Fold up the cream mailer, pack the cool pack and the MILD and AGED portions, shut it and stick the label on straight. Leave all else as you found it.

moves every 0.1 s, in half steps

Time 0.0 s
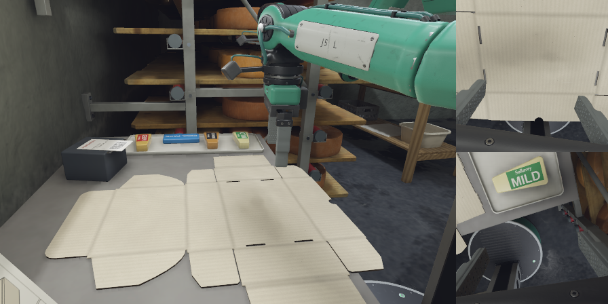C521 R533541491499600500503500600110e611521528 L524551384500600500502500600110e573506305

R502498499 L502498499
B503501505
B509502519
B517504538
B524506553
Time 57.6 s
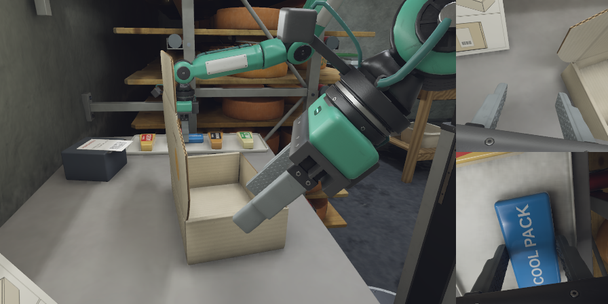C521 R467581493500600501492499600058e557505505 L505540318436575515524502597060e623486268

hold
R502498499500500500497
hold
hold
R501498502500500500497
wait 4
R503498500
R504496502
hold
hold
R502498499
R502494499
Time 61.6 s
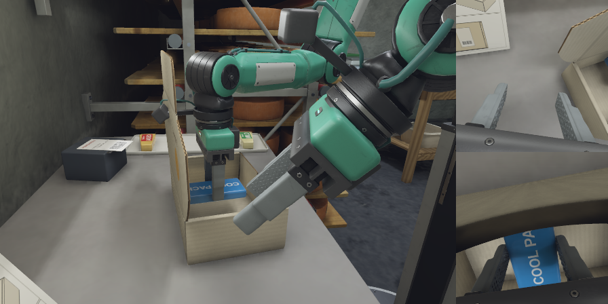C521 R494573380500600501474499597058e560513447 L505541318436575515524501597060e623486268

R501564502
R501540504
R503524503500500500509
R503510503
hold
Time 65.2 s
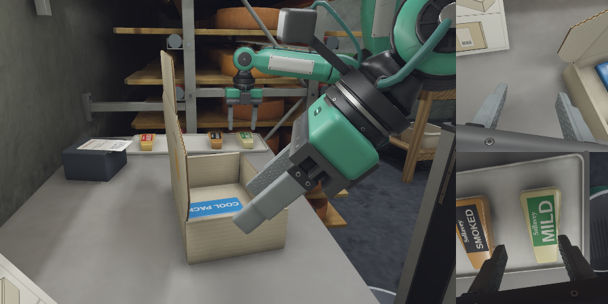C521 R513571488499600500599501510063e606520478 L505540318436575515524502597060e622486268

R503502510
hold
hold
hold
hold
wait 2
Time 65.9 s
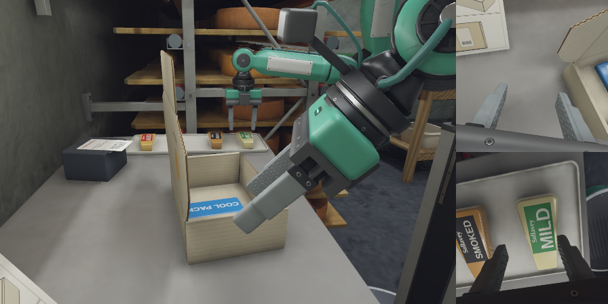C521 R514571489500600500600500508061e606520478 L505540318436575515524502597060e622486268

hold
hold
R517510499
R529522497
R524540498
R510552499
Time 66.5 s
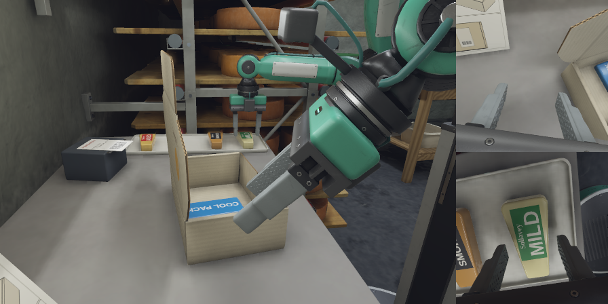C521 R518577488500600500600500508061e610519477 L506540318436575515524502597060e622486268

R503538500
hold
R501500502
R503498503500500500497
hold
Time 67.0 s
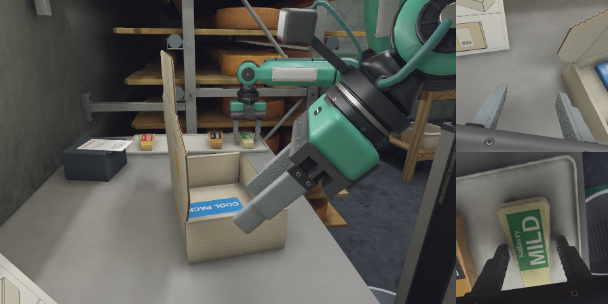C521 R518581488500600500600500508058e610519476 L505540318436575515524502597060e622486268

R501500502500500500497
hold
R500500500500500500497
R501498502
R501498502500500500497
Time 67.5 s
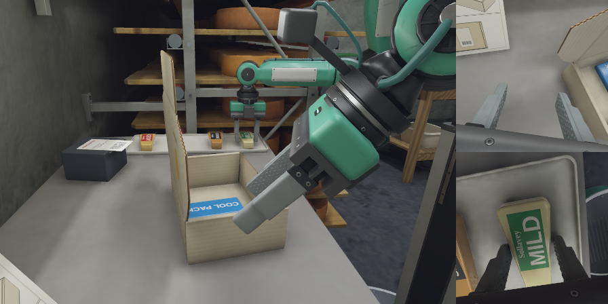C521 R517581488500600501600500508049e609519476 L505540318436575515524502597060e622486268

hold
R503498500500500500497
hold
R501500502500500500497
R501500502
R501500502500500500497
R501500502500500500497
hold
R501500502500500500497
hold
R501496502e499500508
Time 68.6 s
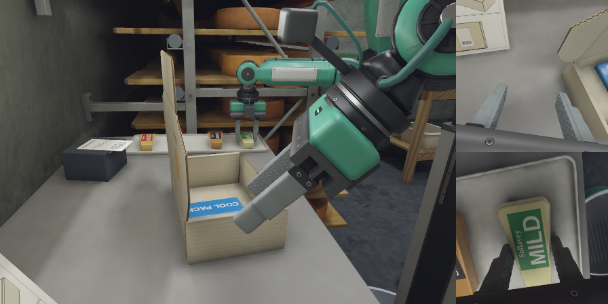C521 R517581488500600501600500508045e609519476 L505540318436575515524502597060e622486268

R501476502
R501450502
R499420493500496503500
R496406477498490507500
R487424443499478514500
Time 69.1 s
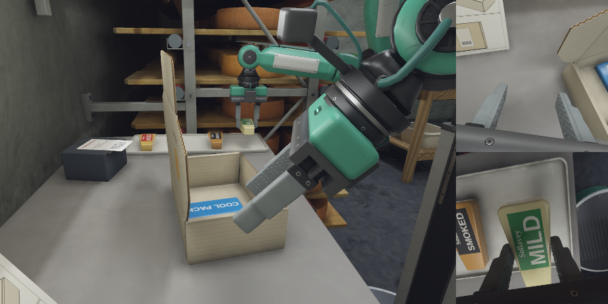C521 R517566486498600500599502511045e610519478 L505540318436575515524502597060e622486268

R479454409497464521500
R472480382496454524500e506498492
R469490372501448523500e495500494
R466494369503446516500e470506492
R463492372505448509500e446510485
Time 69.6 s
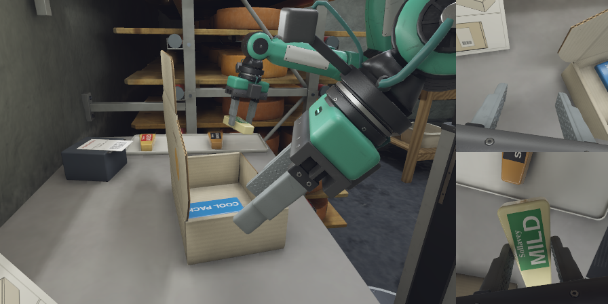C521 R509560456481598496585519550045e609520475 L506540318436575515524502597060e622486268

R462490370508446506500
R463490372511446504500
R472492372510448499500
R481492368507448496500
R492492369508446494500
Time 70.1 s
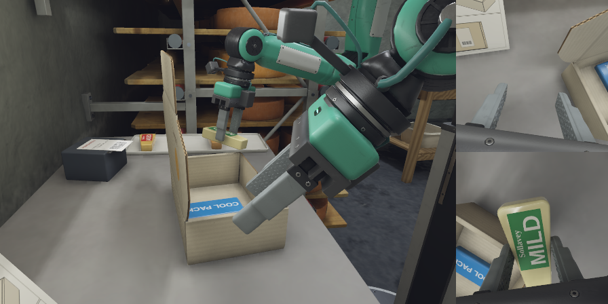C521 R500558421482598495551513585045e590521467 L505541318436575515524502597060e623486268

R499494371506446492500
R502494368508446491500
R504496367508446491500
R502494368507448489500e420472426
R503498372507448489500
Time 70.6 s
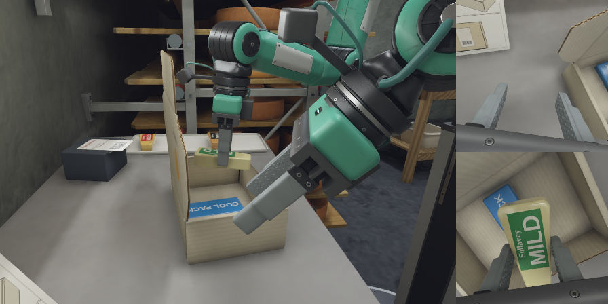C521 R499558386493600497506503600045e570517450 L505540318436575515524501597060e623486268

R502508384506452492500
R503526404505460493500e439462436
R503562438503474495500e449472464
R501592473500488497500e472482479
R502590496e491492486
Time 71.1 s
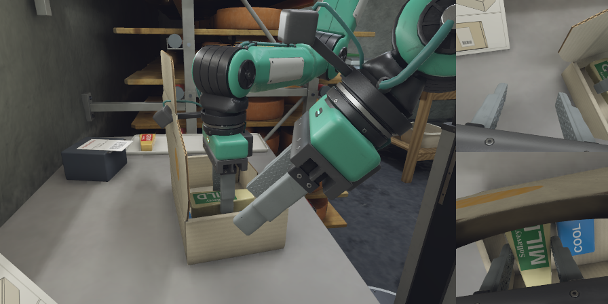C521 R499570364500600501475499597045e556509436 L505541318436575515524501597060e623486268

R503566503497500500500
R503542503
R503526503498500501510
R501510502
hold
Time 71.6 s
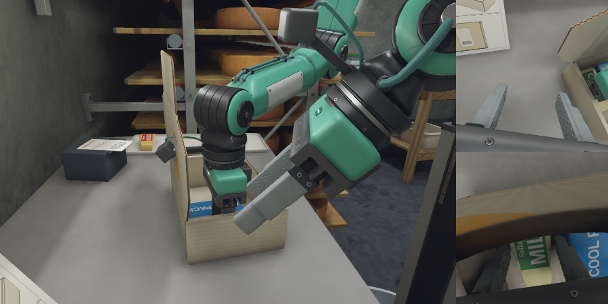C521 R499581363499600500474499597055e556509435 L505541318436575515524501597060e623486268

hold
hold
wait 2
R503476503
R501448504
R499416506500502500500
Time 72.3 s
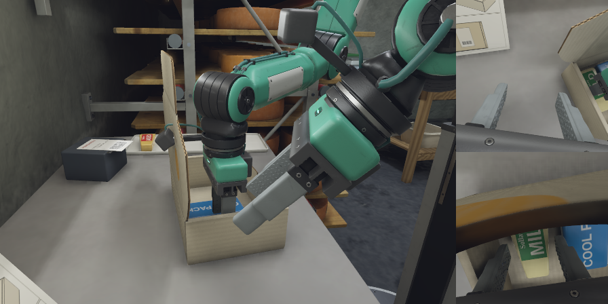C521 R499574364499600500474500597055e556509436 L505541318436575515524501597060e623486268

R497398515500506500500
R490414545497514503500
R480446576495524507500
R472474607494534508500
R466490625492542509500
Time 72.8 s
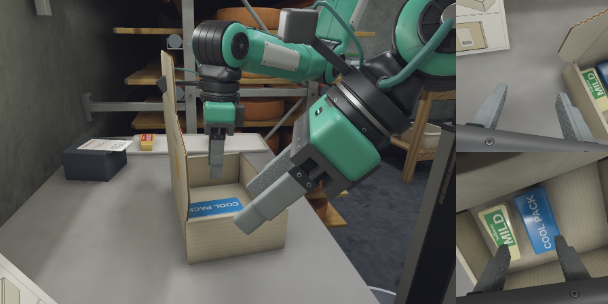C521 R494558381494600497495503600055e560513448 L505541318436575515524501597060e623486268

R464498632493544511500
R464498629493544511500
R464498626493542511500e527512573
R464500629493544511500
R460500630492544509500
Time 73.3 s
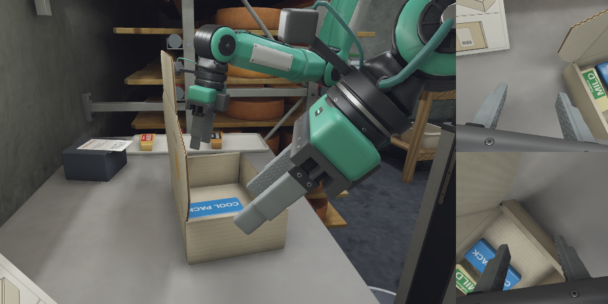C521 R485558412484599495530510595055e569518468 L505541318436575515524501597060e623486268

R456500628491542505500
R452500623493542501500
R446504623494542499500
R441508617492542499500
R435512616492544499500
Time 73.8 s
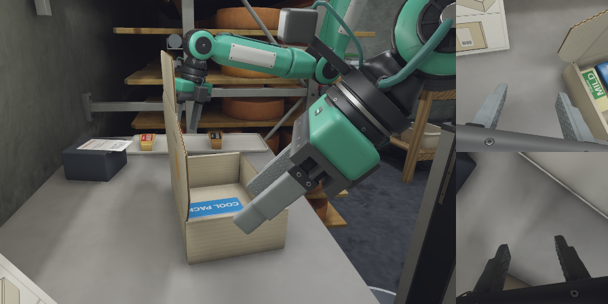C521 R470559447480598494566518573055e570517478 L505540318436575515524501597060e623486268

R434516612492542496500e460486520
R432520612493542498500
R430520610493542498500
R428522601493542495500
R424526574498542486500
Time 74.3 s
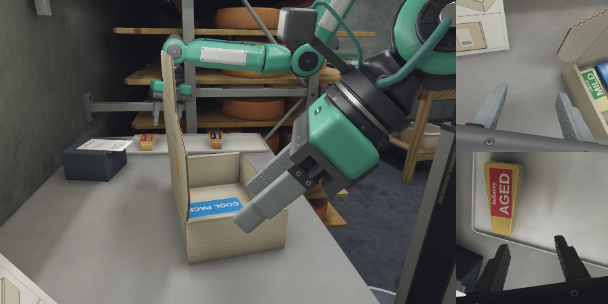C521 R452565476482598495590518540055e557513482 L505540318436575515524502597060e623486267

R418532545504540476504
R426528517505532475500
R446520501505522478500
R473510496504512486500
hold
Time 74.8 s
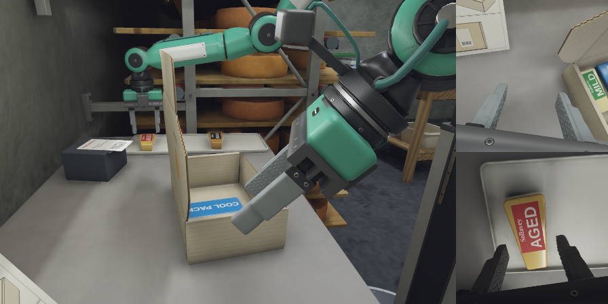C521 R438572479501600500598500520059e529496476 L505541318436575515524501597060e623486268

hold
R503496500501500502503
R502498499
hold
hold
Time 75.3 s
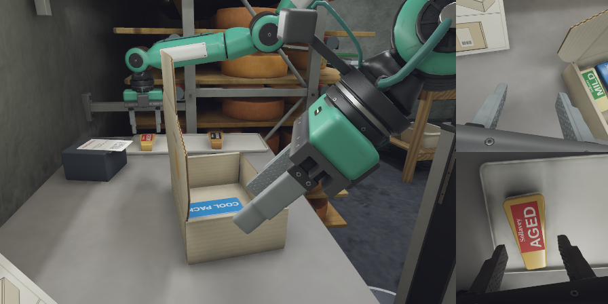C521 R438572479500600500598500520062e529496475 L505541318436575515524502597060e623486267

hold
hold
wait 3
R503496500
R503496500
hold
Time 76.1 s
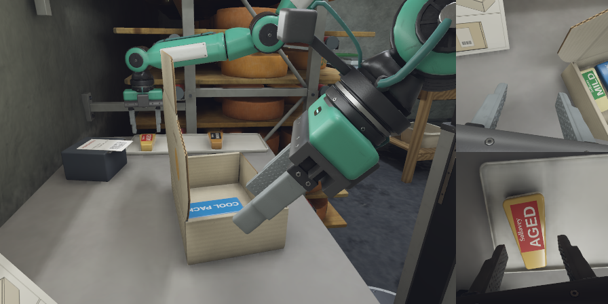C521 R438571479500600500598500520062e529497475 L505540318436575515524502597060e623486267

hold
R501506502
R500520503
R501540504
R503550503
R503534500
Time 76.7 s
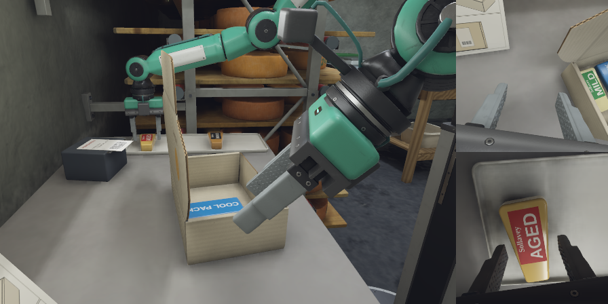C521 R438579479500600500598500520062e526494474 L505540318436575515524502597060e623486267

hold
hold
R504496502500498500497
hold
R503498500500500500497
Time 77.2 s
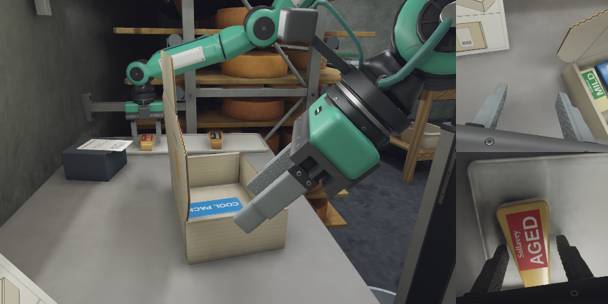C521 R438581479500600500598500521059e525493474 L505540318436575515524502597060e623486267

hold
R503498500500500500497
hold
R503496500500500500497
hold
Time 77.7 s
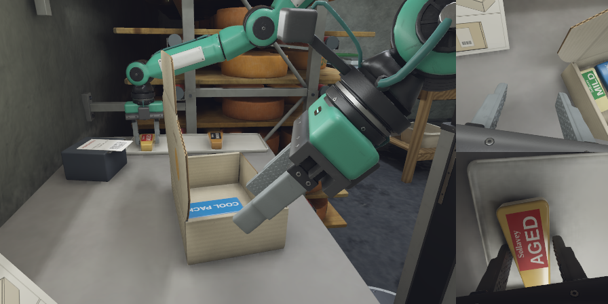C521 R438581479500600500598500520050e525493474 L505540318436575515524502597060e623486267

R503496500500500500497
hold
R503498500500500500497
hold
R503498500498500501497
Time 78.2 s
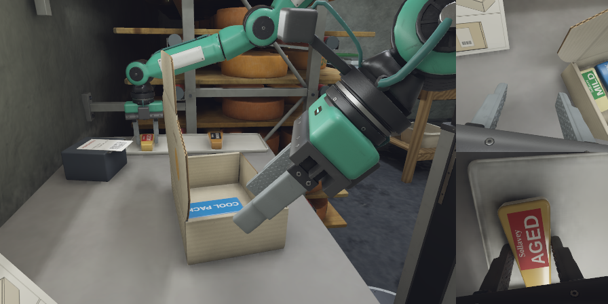C521 R438581479500600500598500520045e525493474 L505540318436575515524502597060e623486267

hold
R504498502500500500497
hold
R503498500500500500497
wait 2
R501476502
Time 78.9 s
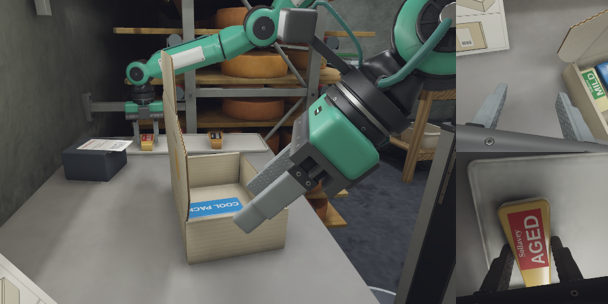C521 R438581479500600500598500520045e525493474 L505540318436575515524502597060e623486267

R503450500
R507420502498498504500
R521410503499492508500
R547438503498476520500
R573476494496462527500e620570541
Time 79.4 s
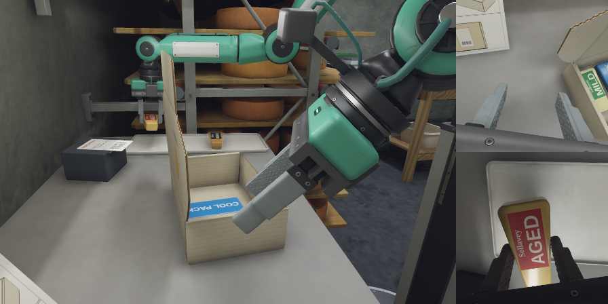C521 R442564479493600499596507528045e539504478 L505540318436575515524501597060e623486267

R587496467498452525500
R585494437503446519500
R576488410506444510500
R572482396509442505500
R570480390510444502500
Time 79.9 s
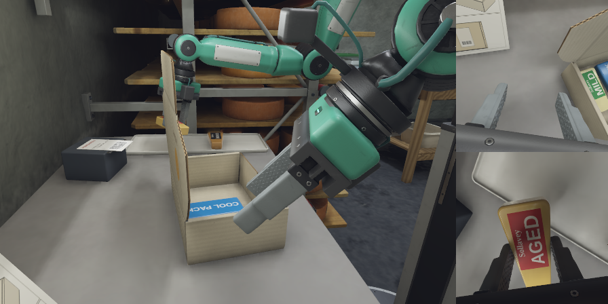C521 R464561459479598495566517573045e564515483 L505541318436575515524502597060e623486268

R570480390511444501500
R567484387513444503500
R563488388511444504500
R559492383510444499500e493500482
R553494383510444497500
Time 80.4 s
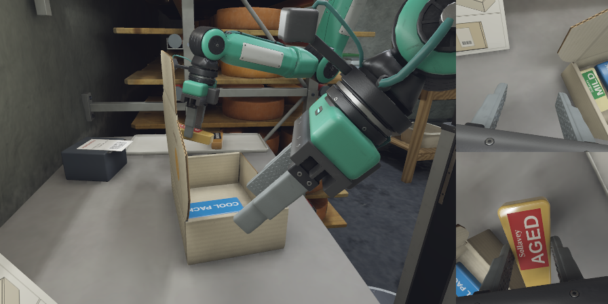C521 R480558428481598496521509597045e569517480 L506540318436575515524502597060e623486268

R547494378509444490500
R544498380512444483500
R535508392511450478500
R531526412511458478500
R521562444507474486500
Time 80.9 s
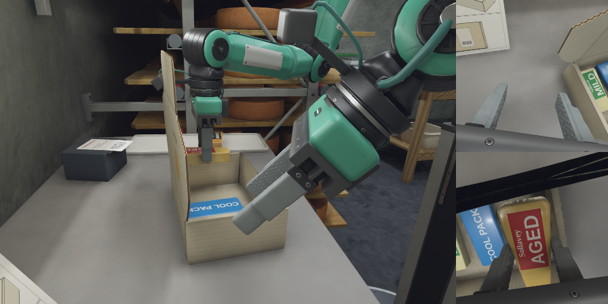C521 R489562400498600500477499597045e558514465 L505541318436575515524501597060e623486268

R511590475502488493500
R506586498499496498500
R501564502
R500542503
R500526503500500500510
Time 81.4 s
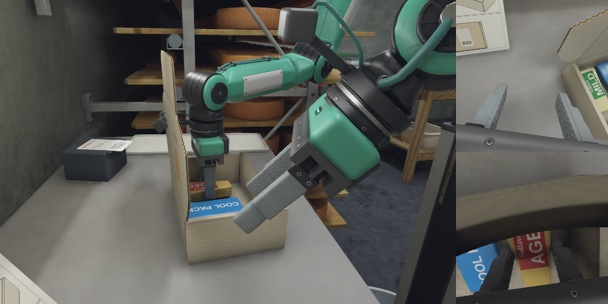C521 R490580398500600500474500597045e558514460 L505540318436575515524501597060e623486268

R500510503
hold
hold
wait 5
R501500504
hold
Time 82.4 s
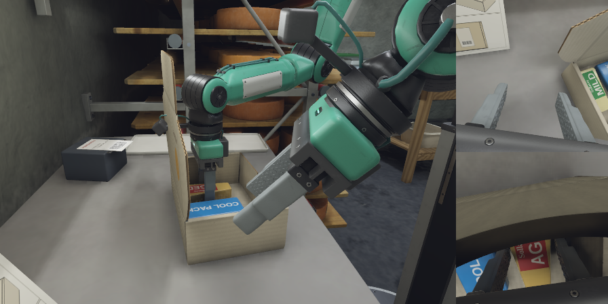C521 R490581398500600501474499597055e558514460 L505541318436575515524501597060e623486268

hold
hold
R503476503
R503448503
R500416503498500501500
R499396508497498505500
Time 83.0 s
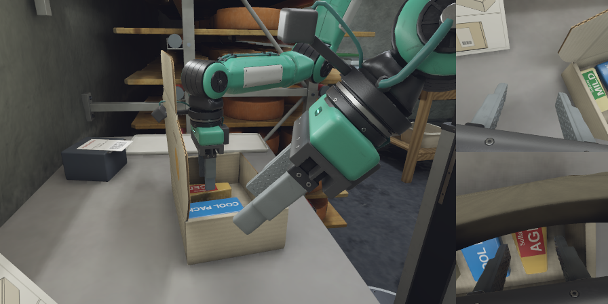C521 R490572398499600500474500597055e558514462 L505541318436575515524501597060e623486268

R493394526490488516500
R487408544483478527500 L501498504
R481422565475468539500e523498619 L495492512
R477428576470460548503 L487486522501502502500
R477432582468458552500 L477480535
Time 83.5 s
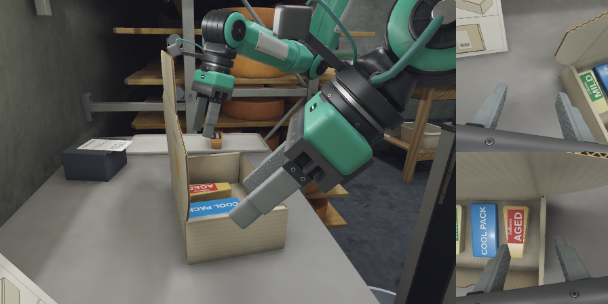C521 R486550408477596485457504590055e564514486 L504540319436575515524501597060e621487268

R474430579468458552500 L469474544500502500500
R461436559473466543500 L464472548500502500500
R447446536480474532500 L463472546502502499500
R444466510490486519500 L471480534502502499500
R451480494496494508503 L481484524
